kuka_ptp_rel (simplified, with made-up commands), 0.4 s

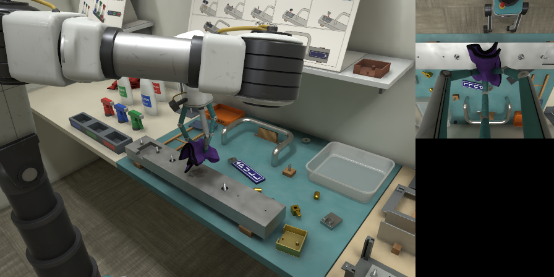R joints 77 59 -98 135 70 -82 20, 421 -199 155, 3 0 -100, 53 85 1, 17, tips 0 -15 198, 16 14 199, -6 5 196. Torso joints 452. Base. Camera -146 -768 672, 61 59 -52, 66 -75 -8

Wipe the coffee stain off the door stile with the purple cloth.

PTP_REL {A1 -0.10, A2 -0.65, A3 -0.17, A4 0.61, A5 0.19, A6 -0.22, A7 1.23}
GRIP(39.8)
